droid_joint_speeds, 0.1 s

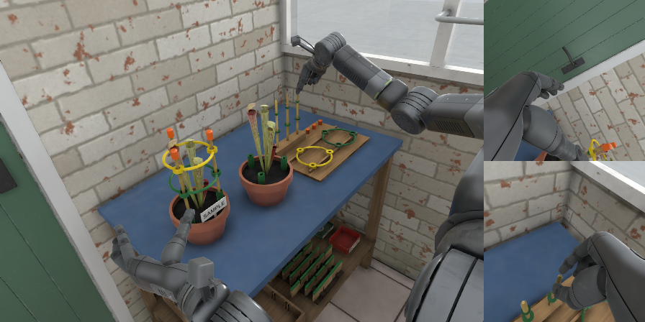R joints 65 30 -18 59 16 -77 61, 704 -440 225, 35 23 -91, 55 -84 0, 7, tips 15 31 124, 16 62 126, 6 44 74, -10 40 66, -22 39 60. L joints 0 6 25 140 31 -51 84, 448 305 304, 81 -57 8, -58 -81 10, 96, tips 15 12 123, 21 -106 124, 4 -106 125, -13 -107 122, -28 -104 102. Torso joints 267. Base. Camera 53 452 679, 61 -55 -56, -71 -70 -9

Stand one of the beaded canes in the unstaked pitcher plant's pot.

[0.03, -0.01, 0.00, -0.05, 0.00, 0.03, -0.02, 0.92, 0.000, 0.000, 0.000, 0.000, 0.000, 0.000, 0.000, 0.000, 0.000, 0.000, 0.000, 0.000, 0.000, 0.000, 0.000, 0.00, 0.00, 0.00, 0.00, 0.00, 0.00, 0.00, 0.00, 0.000, 0.000, 0.000, 0.000, 0.000, 0.000, 0.000, 0.000, 0.000, 0.000, 0.000, 0.000, 0.000, 0.000, 0.000, 0.000, 0.000, 0.000, 0.00]
